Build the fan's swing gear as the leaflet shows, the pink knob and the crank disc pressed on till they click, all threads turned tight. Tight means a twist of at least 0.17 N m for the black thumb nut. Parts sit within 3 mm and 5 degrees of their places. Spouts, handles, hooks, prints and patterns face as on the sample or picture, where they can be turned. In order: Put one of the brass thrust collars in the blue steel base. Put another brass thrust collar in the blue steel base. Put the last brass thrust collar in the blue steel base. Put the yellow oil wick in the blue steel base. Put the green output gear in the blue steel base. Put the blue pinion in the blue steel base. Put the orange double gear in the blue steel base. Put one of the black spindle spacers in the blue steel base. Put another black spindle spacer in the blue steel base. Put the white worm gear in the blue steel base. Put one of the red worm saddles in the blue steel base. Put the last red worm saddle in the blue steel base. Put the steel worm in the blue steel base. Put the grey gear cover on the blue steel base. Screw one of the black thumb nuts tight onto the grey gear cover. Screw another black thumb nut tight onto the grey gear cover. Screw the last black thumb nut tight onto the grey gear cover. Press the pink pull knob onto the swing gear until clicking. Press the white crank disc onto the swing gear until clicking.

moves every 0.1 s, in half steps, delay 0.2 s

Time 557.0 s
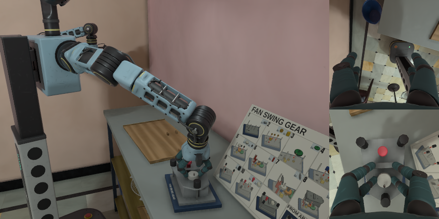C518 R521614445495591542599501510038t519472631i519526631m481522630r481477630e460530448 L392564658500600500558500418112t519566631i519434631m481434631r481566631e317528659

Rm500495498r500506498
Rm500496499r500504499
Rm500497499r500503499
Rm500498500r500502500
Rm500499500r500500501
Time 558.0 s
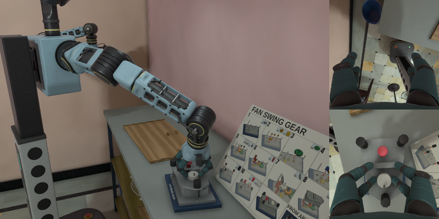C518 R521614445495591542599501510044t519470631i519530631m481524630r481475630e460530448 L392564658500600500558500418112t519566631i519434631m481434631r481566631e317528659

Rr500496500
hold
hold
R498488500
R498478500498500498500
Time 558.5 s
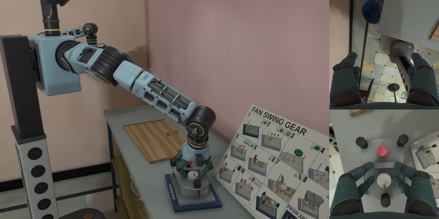C518 R521614445495591542599501510044t519470631i519530631m481529631r481470631e460530448 L392564658500600500558500418112t519566631i519434631m481434631r481566631e317528659

R496474503489500498500
R497476505477500496500
R495484507469500495500
R497492509465500496500
R497498509463500496500e485468495
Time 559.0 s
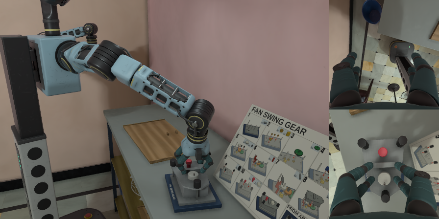C518 R521611445496593535599500510044t519470631i519530631m481529631r481470631e458526447 L392564658500600500558500418112t519566631i519434631m481434631r481566631e317528659

R497502509465500496500
R499500506475500496500
hold
hold
hold
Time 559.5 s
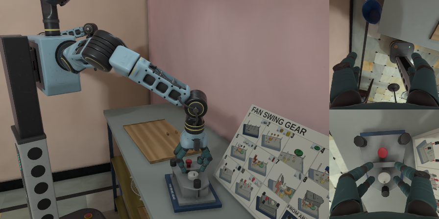C518 R521611446498599514599500510044t519470631i519530631m481529631r481470631e455519446 L392564658500600500558500418112t519566631i519434631m481434631r481566631e317528659

hold
Rt500505500i500495500m500495500r500505500
hold
Rt500505500i500495500m500495500
Rt500505500i500495500m500494500r500505500
Rt500505500i500495500m500494500r500505500
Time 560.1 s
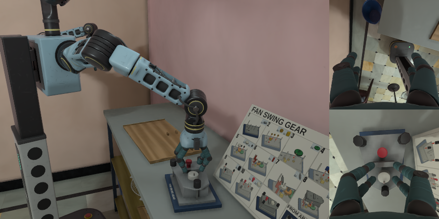C518 R521611446499599513599500510036t519474631i519526631m481526631r481474631e455519446 L392564658500600500558500418112t519566631i519434631m481434631r481566631e317528659

Rt500505500i500495500m500494500r500505500
Rt500505500i500495500m500494500r500505500
Rt500505500i500495500m500494500r500505500
Rt500505500i500495500m500494500r500505500
Rt500505500i500495500m500494500r500505500
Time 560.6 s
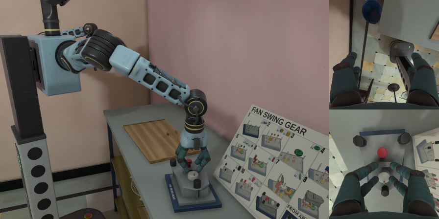C518 R521611446499599513599500510023t519480631i519520631m481518631r481480631e455519446 L392564658500600500558500418112t519566631i519434631m481434631r481566631e317528659

Rt500505500i500495500m500494500r500505500
Rt500505500i500495500m500494500r500505500
Rt500505500i500495500m500494500r500505500
Rt500505500i500495500m500494500r500505500
Rt500505500i500495500r500505500
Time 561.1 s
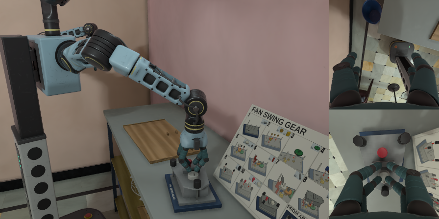C518 R521611446499599513599500510007t519489631i519512631m481509631r481487631e455519446 L392564658500600500558500418112t519566631i519434631m481434631r481566631e317528659

Rt500505500i500495500r500505500
R496500501i500495500r500505500
R496504501t500503499i500495498m500494498r500505498
R496508501t500504498i500493497m500493497r500506497
R498512500i500494497m500494497
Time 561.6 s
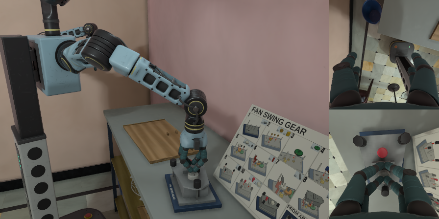C518 R521611446499599513599500510000t519494632i519507632m481506632r481492632e455519446 L392564658500600500558500418112t519566631i519434631m481434631r481566631e317528659

R498516500i500494497m500494497
R496522501
R496528501500500500500r500506498
R498532500
R496532501m500495498r500505498
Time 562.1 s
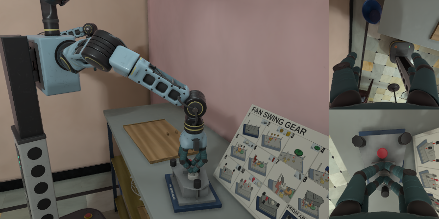C518 R521612447499599512599499510000t519495631i519507631m481505631r481492631e455519446 L391564659500600500558500418112t519566631i519434631m481434631r481566631e317528659

R498534500
hold
Rt500503499i500495498r500504499
hold
Rm500495499
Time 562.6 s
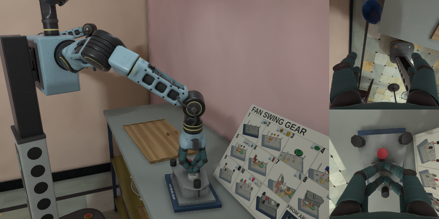C518 R520613447501599510599498510000t519495631i519507631m481505630r481493630e456520446 L390564659500600500558500418112t519566631i519434631m481434631r481566631e317528659

Rt500503498
R498524498t500502498
R498514498
R498504498
R498492498
R498488498i500496498r500504499
R498488498
hold
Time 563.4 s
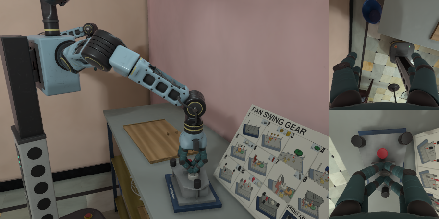C518 R521612447499599511599499510000t519494630i519507631m481505630r481493630e455519446 L391564658500600500558500418112t519566631i519434631m481434631r481566631e318528659

Rm500496498
Rr500504499
hold
Rt500502499i500497498r500503498
Rt500495501i500504500m500504500r500497500
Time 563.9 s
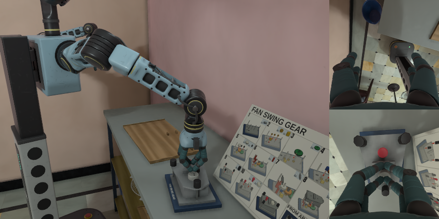C518 R520611446499599512599500510000t519494630i519507631m481505631r481492631e455518446 L392564658500600500558500418112t519566631i519434631m481434631r481566631e317528659

Rt500483501i500516501m500517501r500484501
Rt500476501i500524501m500525501r500477501
Rt500480500i500521500m500522500r500480500
hold
Rt500497499i500505499m500505499
Rr500499500
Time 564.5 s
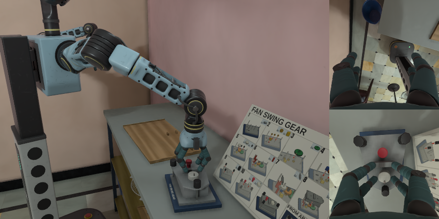C518 R520611446499599512599500510038t519472632i519526632m481526632r481474632e455518446 L392564658500600500558500418112t519566631i519434631m481434631r481566631e317528659

R498498498502500500500
R497498496511500502500
R499496494523500502500i500499500
R499496492531500503500t500501500m500499500
R499496492535500504500
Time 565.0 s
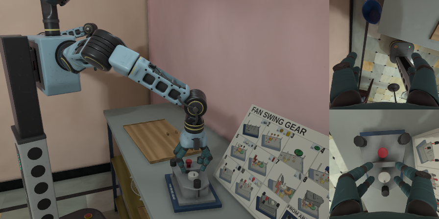C518 R520611446498599515599500510046t519469631i519531631m481531631r481469631e455519446 L392564658500600500558500418112t519566631i519434631m481434631r481566631e317528659

R499502492537500504500
R501508492535500504500
R499518494527500501500
R499526496
R498522500
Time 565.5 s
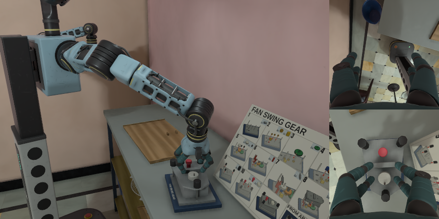C518 R521611445496593536599501510044t519470631i519530631m481530631r481469631e457526446 L392564658500600500558500418112t519566631i519434631m481434631r481566631e317528659

hold
R496504501
hold
hold
hold
Rt500505500i500495500m500495500r500505500
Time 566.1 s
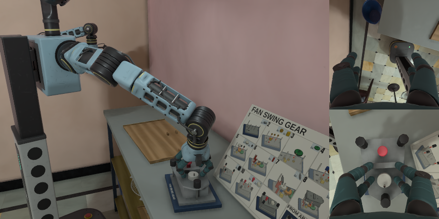C518 R521615445496591542599500510044t519470631i519530631m481530631r481470631e460531448 L391564658500600500558500418112t519566631i519434631m481434631r481566631e317528659

hold
Ri500495500r500505500
Rt500504500i500495500m500495500r500505500
Rt500504500i500495500r500505500
Rt500502500i500498500m500498500r500502500
R498496500t500502500i500496499m500495499r500505499
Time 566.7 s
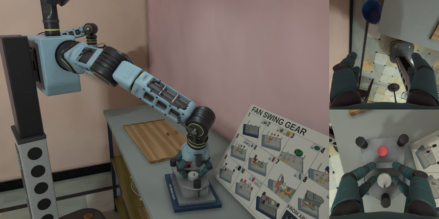C518 R521615445496591542599500510032t519476631i519524631m481525631r481475631e460530448 L392564658500600500558500418112t519566631i519434631m481434631r481566631e317528659

R498494500t500503499i500493498m500492498r500508498
R498492498
R498490498t500504499i500494499m500491498r500509498
Ri500496499
hold
Rt500497501i500506502m500498500r500502500
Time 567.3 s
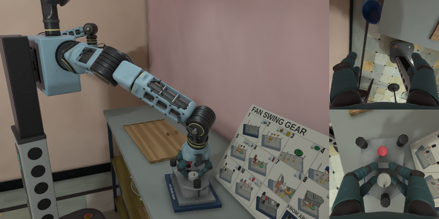C518 R521614445495591542599500510019t519481630i519516629m481523631r481477631e459530448 L392564658500600500558500418112t519566631i519434631m481434631r481566631e317528659

Rm500497500r500503500
hold
Rr500504499
Rm500495499r500505498
hold
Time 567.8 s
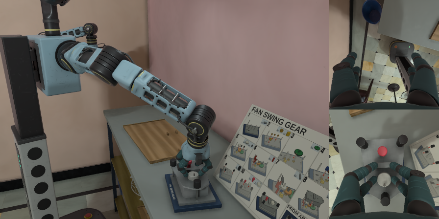C518 R521613445496591542599500510025t519479631i519520631m481524632r481477632e459530447 L392564658500600500558500418112t519566631i519434631m481434631r481566631e317528659

Rt500491500i500509500m500505499r500495499
Rm500506499r500494499
Ri500508500m500507499r500493499
Rm500504500r500496500
hold
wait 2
